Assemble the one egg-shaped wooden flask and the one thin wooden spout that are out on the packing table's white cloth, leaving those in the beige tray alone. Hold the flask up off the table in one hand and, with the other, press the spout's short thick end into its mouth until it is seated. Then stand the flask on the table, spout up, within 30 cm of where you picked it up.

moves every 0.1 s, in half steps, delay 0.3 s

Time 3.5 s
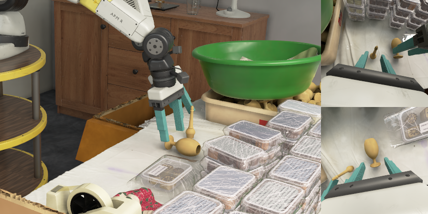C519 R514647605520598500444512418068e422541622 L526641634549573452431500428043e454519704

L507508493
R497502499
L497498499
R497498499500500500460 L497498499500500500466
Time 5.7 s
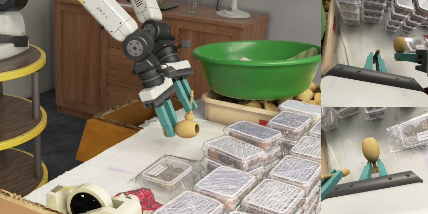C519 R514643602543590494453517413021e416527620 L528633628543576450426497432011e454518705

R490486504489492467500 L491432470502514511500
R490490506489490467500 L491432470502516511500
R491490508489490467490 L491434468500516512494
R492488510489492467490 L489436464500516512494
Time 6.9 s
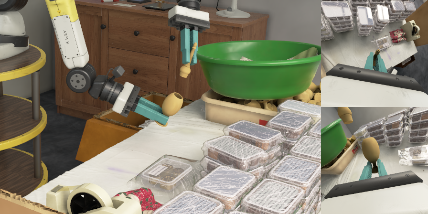C519 R510634609593536491485514402020e415527616 L522593607502584446411477460010e455520702

R498496504501498497500
hold
hold
hold
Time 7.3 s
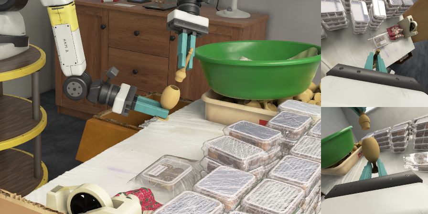C519 R510631613597523493490511401020e417531617 L519596606497584446410474465010e456523701

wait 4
L492508503498500501500
L487516506498498501500
L487518506498498501500
R498498501 L489516502
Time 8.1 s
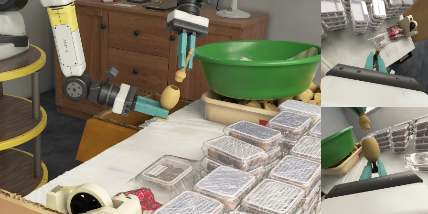C519 R510631613597523494491511401020e417531617 L519597606497584446410474465010e456524701

L494514502
L494508502
L494504502
L494504502
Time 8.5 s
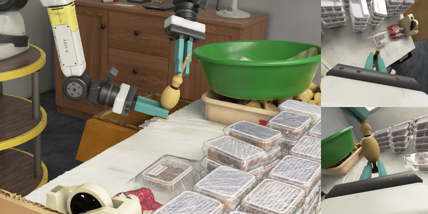C519 R510631613597523494491511401020e417531617 L517601607496584445411473464010e457524703

L495508503
L494512502
L494510502
hold
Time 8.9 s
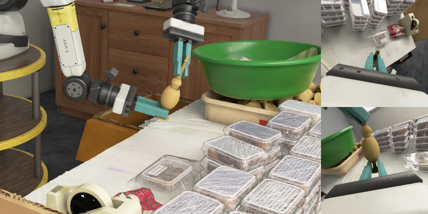C519 R510632613597524494491511401020e417531617 L517603607497584445411473464010e457524704

hold
L497498499
L500490500
R499494498 L502492499
L502496499503500501500
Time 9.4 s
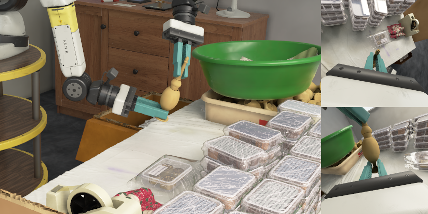C519 R510632613597524494491512401020e417531617 L517603607496583445411473464010e457524704

hold
L497500502
L496502500
L496504500
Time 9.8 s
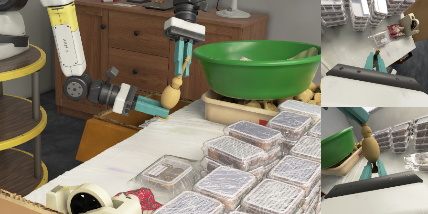C519 R510631613597523494491511401020e417531617 L518602607496584446411473464010e457524703

L494508502
L492510503
L492510503
hold
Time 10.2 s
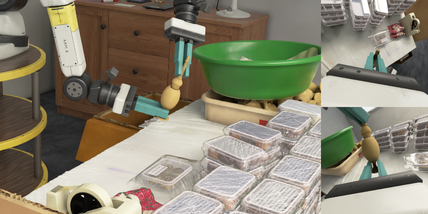C519 R510632613597524493491512401020e417531617 L517603607496584446411473464010e457524703

hold
hold
L494500499
L496496498
L494498499
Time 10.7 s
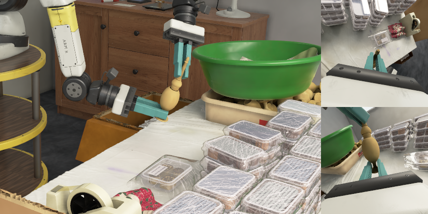C519 R510632613597524494491511401020e417531617 L517603608497584446411473464010e457524704

hold
L493506500
L491510501
L491510501
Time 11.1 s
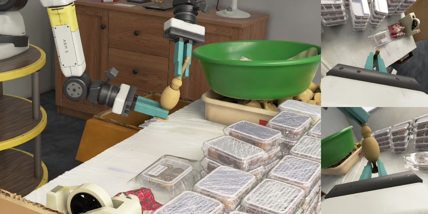C519 R510632613597523494491511401020e417531617 L517603607496584446411473464010e457524703

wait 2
L493502500
L494496499
L493496497
hold
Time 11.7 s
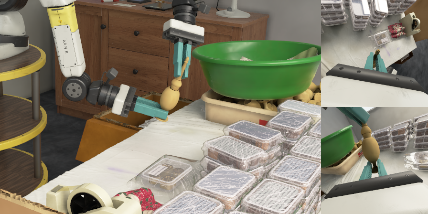C519 R510632613597524494491511401020e417532617 L517603607497584446411473464010e457524703

hold
L497498499
hold
hold
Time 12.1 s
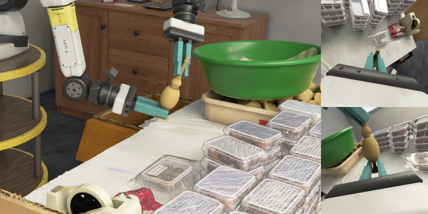C519 R510631613597523494491511401020e417531617 L517603607496584446411473464010e457524703

L496504500
L495510503
L493518504499500503500
L492524505502500503500
L490528506503500505500
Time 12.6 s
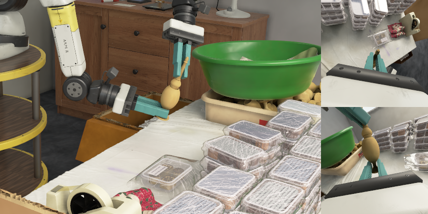C519 R510631613597523494491512401020e417531617 L516604607496584446411473464010e457524703

L488534508503502505500
L486540509506502506500
L484546508506502506500
L482552509507502507500
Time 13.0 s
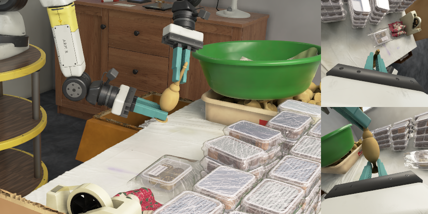C519 R509634613596526494491512401020e417531617 L516608608494584446411471464010e458526704

L480554510509502506500
L482550509
hold
hold
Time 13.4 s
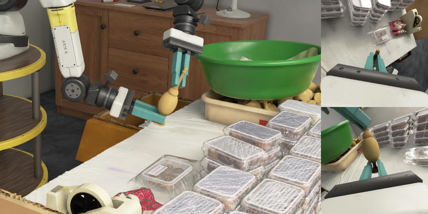C519 R508637614595530494491512401020e417532617 L515611608492584447412468464011e459528703

R519452493496502483500 L482542509
hold
L484538508
L487524506506502501500
L490508504504502500500
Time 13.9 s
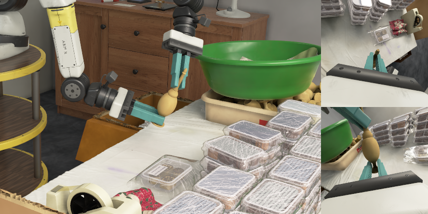C519 R507637614595530494490512401020e417532617 L515611608492584447412468464011e459529703

R516458492 L493496500503502498500
L496488498502502496500
L498484497501500497500e501502497
L499480498501500497500e501504497
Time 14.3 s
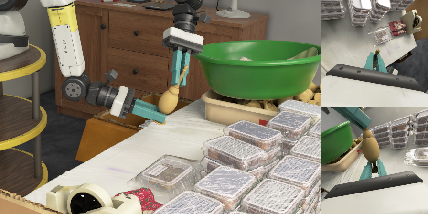C519 R509635614596528494491511401020e417531617 L516609608493584446412470464011e458527703

L499486498
hold
hold
hold
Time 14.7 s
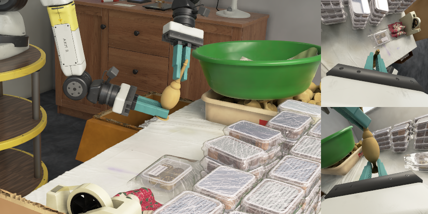C519 R510631613597524493491511401020e417531617 L516605608496584446411473464011e457525704

R497500499499500498525
hold
hold
hold
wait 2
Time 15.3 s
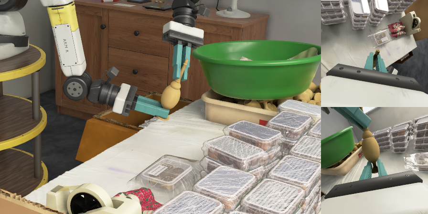C519 R510631613597523493491511401034e417531617 L517605607496584446411473464011e458525704

R484494501500500500525
R457488503
R446484504
R450484503
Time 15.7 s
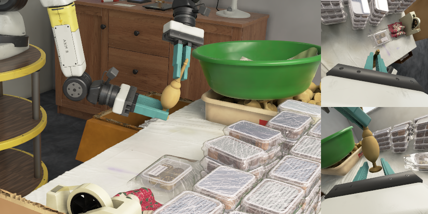C519 R509631613597523493491511401066e417531617 L517605607495584446411472464011e458525704

R459488502 L502502499497500495500
R468488502 L510512496493500485500
R471484502 L515522498491500478500
R468478502 L521530499488498470500
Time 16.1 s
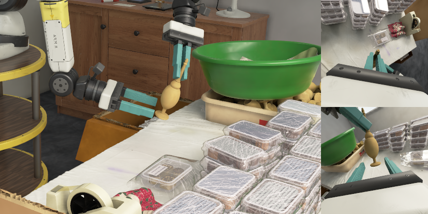C519 R499629614597524493491511401070e415527616 L517605607496584446411473464011e458525704

R471470499 L523540499487498468500
R478464500 L518552498489498471500
R484464501 L512556500492500479500
R485468502 L504548500495500489500
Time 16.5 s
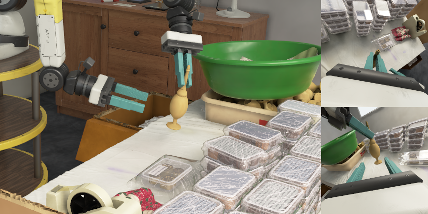C519 R493625614597523493490511401070e413523615 L521611607512579440407487465011e458524709

R485476502 L501536502
R485482502 L497524499499500498500
R489488502 L496514500
R494494502
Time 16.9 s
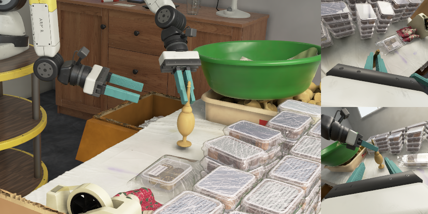C519 R489617614597523493491511401070e408514615 L524623606522573435406497466011e460531711

hold
hold
L498498501502500499526
hold
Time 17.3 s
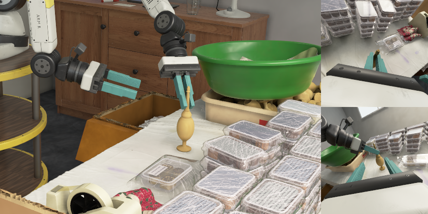C519 R488616614597523493491511401070e407513615 L524625606522573435406498466011e461532712

hold
hold
L497498499
hold
L497496502500500500540
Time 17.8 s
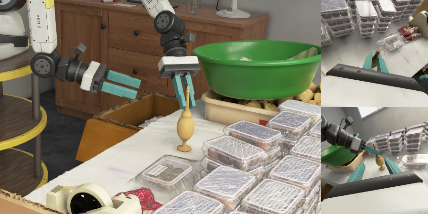C519 R488616614597523493491511401070e407513615 L524625607522573436406498466027e461532711

L492480517500500500540
L485460533500500500522
L483440544
L482430550
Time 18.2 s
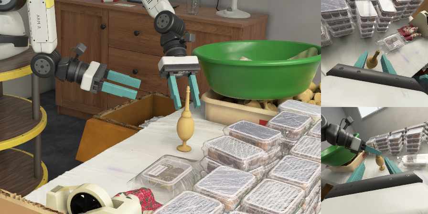C519 R488616614597523493491511401070e407513615 L524625607522573436406498466058e461531711

L483428544
L485432533
L491444523
L491458515
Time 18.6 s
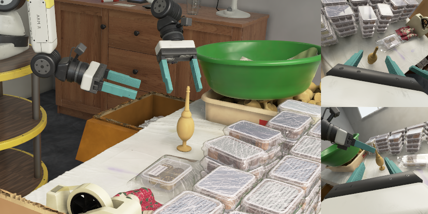C519 R488616614597523493491511401070e407513615 L521613616522573436406498465080e456521720

L494478509
L496492500
hold
hold
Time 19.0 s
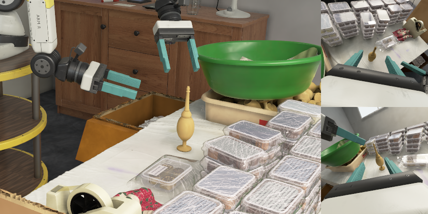C519 R488616614597523493491511401070e407513615 L519601622522573436406498465080e451513726

hold
hold
hold
hold
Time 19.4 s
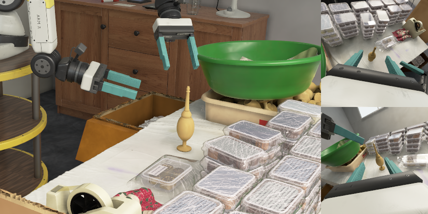C519 R488616614597523493491511401070e407513615 L518600622522573436406498466080e451513727

hold
hold
hold
hold
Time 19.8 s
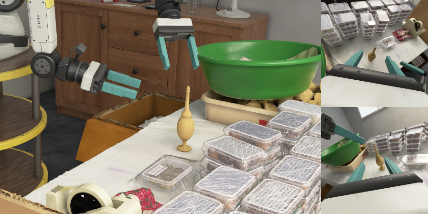C519 R488616614597523493491511401070e407513615 L518600622522573436406498466080e451513727

hold
hold
hold
hold
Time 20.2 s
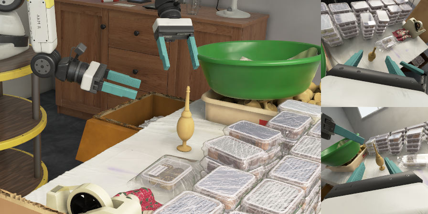C519 R488616614597523493491511401070e407513615 L518600622522573436406498466080e451513727

done
